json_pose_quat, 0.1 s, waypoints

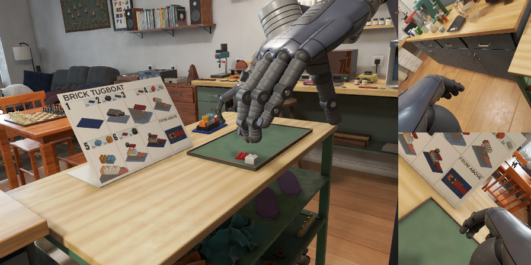R 356 -408 112, 0 -1 -100, 72 -70 0, 52, tips 15 13 124, 24 80 125, 6 80 126, -10 41 66, -21 39 60. L 535 285 295, 0 0 -100, -100 0 0, 96, tips 15 12 123, 21 -106 124, 4 -106 125, -13 -107 122, -28 -104 102. Base. Camera 731 606 396, -23 -93 -29, -96 26 -6
{"right": {"position": [0.356, -0.408, 0.112], "rotation": [0.002, 0.921, 0.390, -0.002], "gripper": 0.052, "thumb": [0.015, 0.013, 0.124], "index": [0.024, 0.080, 0.125], "middle": [0.006, 0.080, 0.126], "ring": [-0.010, 0.041, 0.066], "little": [-0.021, 0.039, 0.060]}, "left": {"position": [0.535, 0.285, 0.295], "rotation": [0.001, 0.707, -0.707, -0.001], "gripper": 0.096, "thumb": [0.015, 0.012, 0.123], "index": [0.021, -0.106, 0.124], "middle": [0.004, -0.106, 0.125], "ring": [-0.013, -0.107, 0.122], "little": [-0.028, -0.104, 0.102]}, "base": [0.000, 0.000, 0.000]}

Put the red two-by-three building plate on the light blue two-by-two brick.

{"right": {"position": [0.358, -0.356, 0.101], "rotation": [0.000, 0.918, 0.397, -0.003], "thumb": [0.015, 0.012, 0.124]}, "left": {"rotation": [0.001, 0.707, -0.707, 0.000]}}
